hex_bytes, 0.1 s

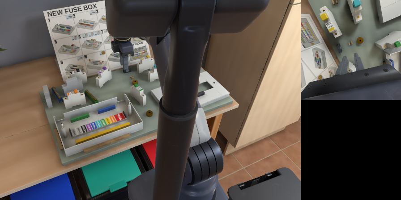R -88 710 941, 1 100 -1, 39 -1 -92, 23. Camera 806, 2 70 72, 100 -3 0

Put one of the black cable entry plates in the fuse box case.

8467898698007F880CCA5
